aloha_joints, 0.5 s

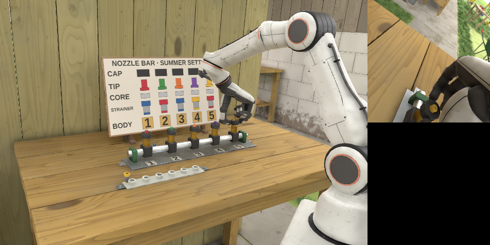R joints 26 26 88 -66 91 83, 521 -382 89, -3 -1 -100, -55 -83 2, 21, tips 23 36 154, 24 96 156, 9 62 98, -14 57 85, -31 57 77. Torso joints 426. Base. Camera 77 825 467, 48 -83 -29, -86 -51 5
[0.456, 0.455, 1.530, -1.156, 1.596, 1.450, 0.16, 0.023, 0.036, 0.154, 0.024, 0.096, 0.156, 0.009, 0.062, 0.098, -0.014, 0.057, 0.085, -0.031, 0.057, 0.077, 0.426, 0.000, 0.000, 0.000]

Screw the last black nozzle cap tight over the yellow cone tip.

[0.561, 0.179, 1.914, -0.962, 0.769, 1.053, 0.16, 0.023, 0.036, 0.154, 0.024, 0.096, 0.156, 0.009, 0.062, 0.105, -0.014, 0.057, 0.092, -0.030, 0.057, 0.083, 0.426, 0.000, 0.000, 0.000]
